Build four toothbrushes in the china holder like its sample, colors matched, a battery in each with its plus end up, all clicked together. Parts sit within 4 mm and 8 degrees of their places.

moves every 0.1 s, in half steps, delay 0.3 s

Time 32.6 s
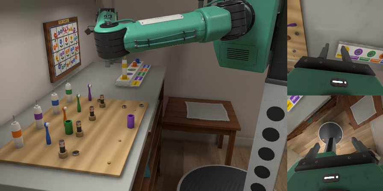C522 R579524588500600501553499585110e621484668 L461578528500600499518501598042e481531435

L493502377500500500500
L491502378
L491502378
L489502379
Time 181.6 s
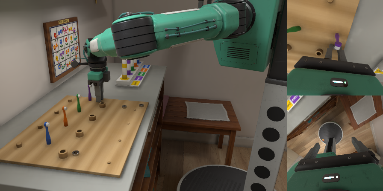C522 R579524588500600501553499585110e622483668 L457601488500600499519501598018e496523407

L539436568e469484539
L546430578e465484547
L553430583e461482558
L556434588
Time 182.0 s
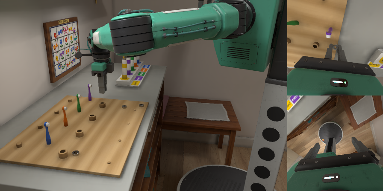C522 R579524588500600501553499585110e622483668 L462591497500600499518501598018e492520412

L558444591
L561454594
L565464596
L567476600e464488607
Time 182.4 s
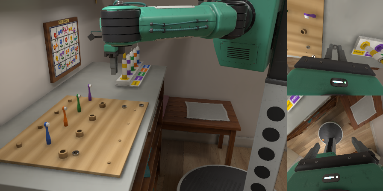C522 R579524588500600501553499585110e622483668 L473576516500600499518501598018e483516426

L567488602e469488614
L565500604e475494616
L562508606
L556510608
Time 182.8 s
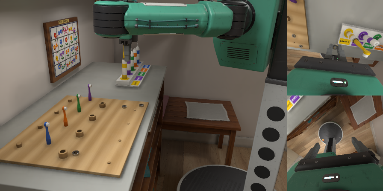C522 R579524588500600501553499585110e622483668 L487570537500600499518501598018e476514449

L548510611
L535506613
L524500616
L511490618e522496612
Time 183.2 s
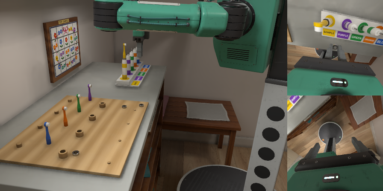C522 R579524588500600501553499585110e622483668 L499572561500600499518501598018e473515476

L497480618e530486609
L485472617
L478468612
L471462607
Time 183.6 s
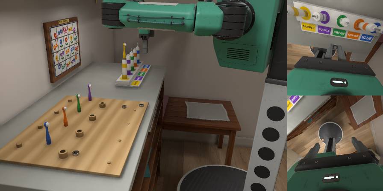C522 R579523588500600501553499585110e622483668 L503571587500600498518502598018e478514502

L469466597
L468472582
L472480567
L475492548
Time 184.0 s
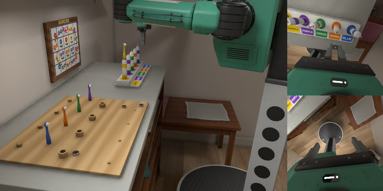C522 R579524588500600501553499585110e622483668 L499564612500600498518502598018e488511523

L481504531e529498536
L488512514
L494514502
L498512497
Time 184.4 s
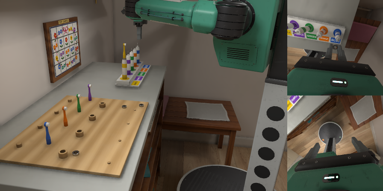C522 R579524588500600501553499585110e622483668 L494562626500600499518501598018e497510534

hold
hold
hold
hold
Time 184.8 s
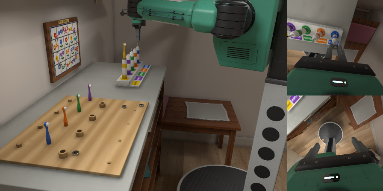C522 R579524588500600501553499585110e622482668 L492564628499600499518501598018e497511535

hold
L500498493
L499498491
hold
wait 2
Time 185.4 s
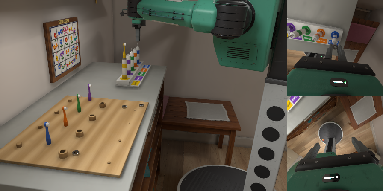C522 R579524588500600501553499585110e622482668 L492564628499600499518501598018e497511534

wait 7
L502500499
L502504499
L502508496
L502508496
L500508497
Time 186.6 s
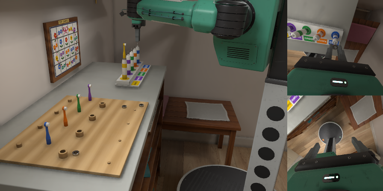C522 R579524588500600501553499585110e622482668 L492565628499600499518501598018e497512535

L500510497
L502510496
L502510496
L499510496
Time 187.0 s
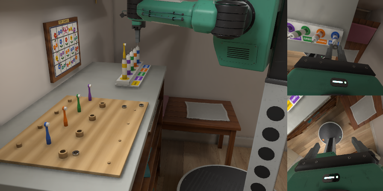C522 R579524588500600501553499585110e622482668 L492567628499600499518501598018e497513535

L499508496
L500508497
L502508496
L502508496
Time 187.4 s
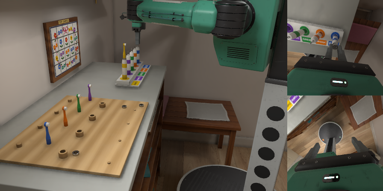C522 R579524588500600501553499585110e622482668 L492570627499600499518501598018e496515534

L500508497
L500506497
L500502497
hold
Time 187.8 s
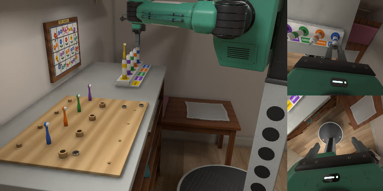C522 R579524588500600501553499585110e622482668 L492572627499600499518501598018e496516534

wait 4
L503500498
hold
hold
L500500497
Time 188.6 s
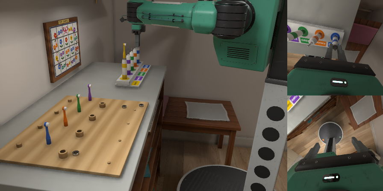C522 R579524588500600501553499585110e622482668 L492573627499600499518501598018e496516534

hold
L500500497500500500518
hold
hold
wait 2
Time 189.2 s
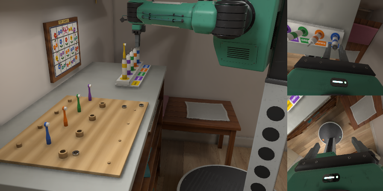C522 R579524588500600501553499585110e622482668 L492573628499600499518501598036e497516535

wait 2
L502486496
L502474496
L503460493
L503454483
L505460462e478476469
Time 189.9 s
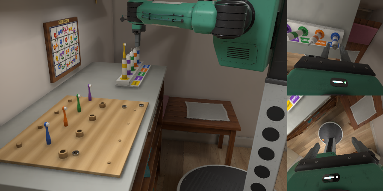C522 R579524588500600501553499585110e622482668 L492571628499600499518501598036e496515534

L503474439e463482448
L500484414e451490425
L497492394
L496496382500498500500
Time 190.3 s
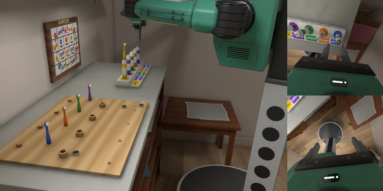C522 R579524588500600500553499585110e622482668 L493563620499600499518501598036e491510527

L497500376
L496504375499496498500e460508386
L496508375499494498500e467506383
L497510374499492498500e476508384
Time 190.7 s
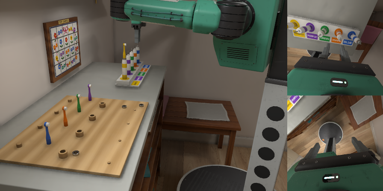C522 R579524588500600500553499585110e622483668 L492562596498600500517500598036e479510504

L499512375499492498500e484510386
L500514377499492498500e492508383
L501514378499492498500
L503516377499492498500
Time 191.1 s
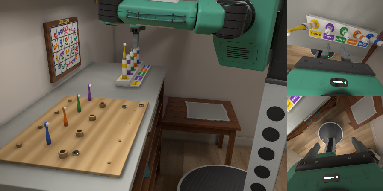C522 R579524588500600500553499585110e622482668 L491564569499600500512500599036e474511478

L504520376498492501500
L505522378498492501500
L508524378499492498500
L511526381499494498500e542512381
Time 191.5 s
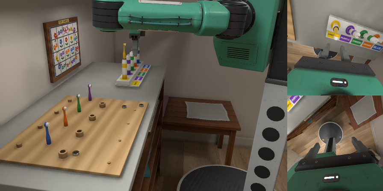C522 R579524588500600501553499585110e622483668 L492568543499600500506500600036e475514451

L513528382499496498500e552508384
L516532382e563508386
L517534384498498501500
L518538388
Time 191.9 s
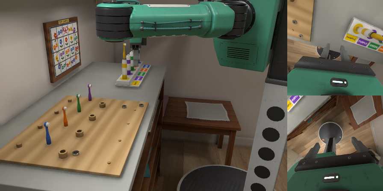C522 R579524588500600501553499585110e622483668 L494574516500600500502500600036e485517424

L518540391
L519540403
L517540418
L513540439
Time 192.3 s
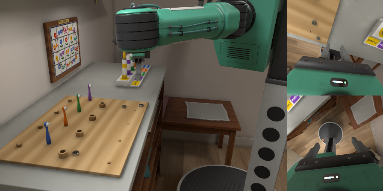C522 R579524588500600501553499585110e622483668 L497583491500600500501500600036e503519399

L510536459
L506530481
L504522495
L502510499
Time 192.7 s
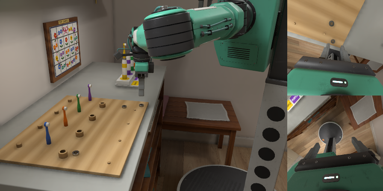C522 R579524588500600501553499585110e622483668 L500592477500600500501500600036e517518388

hold
L503498500
hold
hold
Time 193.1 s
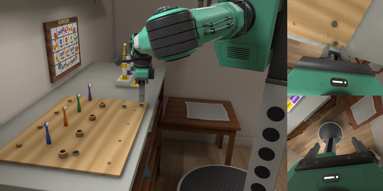C522 R579524588501600501553499585110e622483668 L500595476500600499501501600036e517518388

hold
L502498503
hold
L502498503
hold
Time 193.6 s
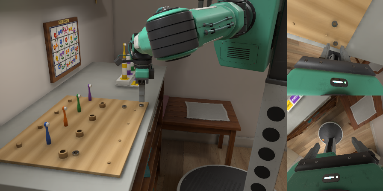C522 R579524588500600501553499585110e622483668 L500595476500600499501501600036e517518388

hold
hold
L502506499
L502514499
L503522500
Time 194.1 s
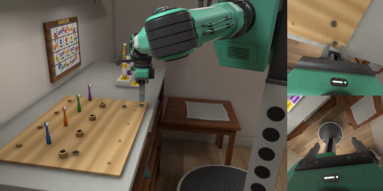C522 R579524588500600501553499585110e622483668 L500595477500600499501501600036e516519388

L503526500
L503522500
L501514502
L500506500
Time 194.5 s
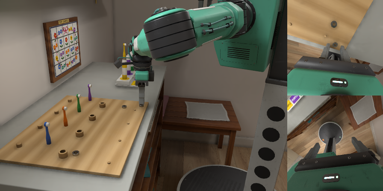C522 R579524588500600501553499585110e622483668 L500599477500600499501501600036e515519389

hold
hold
L503498500500500500464
hold
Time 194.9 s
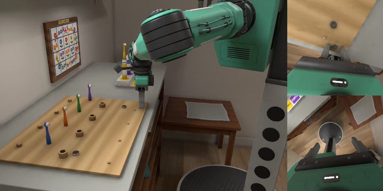C522 R579524588500600501553499585110e622483668 L500602477500600499501501600036e514520389

hold
hold
hold
hold
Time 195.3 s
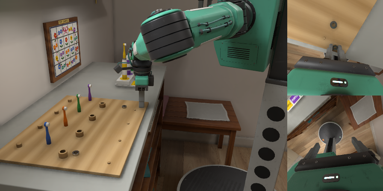C522 R579524588500600501553499585110e622483668 L500602477500600499501501600017e514520389

L503490500
L502482506
L500476524
L498472546
L499466570
L498462590e417506577
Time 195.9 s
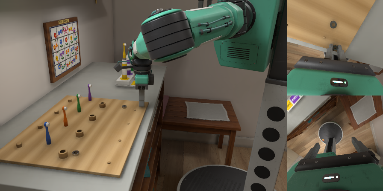C522 R579524588500600501553499585110e622483668 L500600478500600499501501600017e513520391

L501458603e410502594
L505456613e410496607
L513460617500504500500
L519466619500506500500
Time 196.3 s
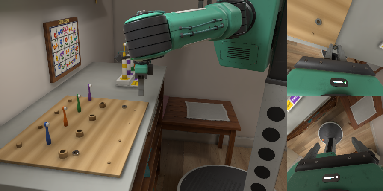C522 R579524588500600501553499585110e622483668 L499592494500600499501501600017e496521406

L525474617502508499500
L527478619503510500500
L517476619501510502500
L505470620501510502500e472488629
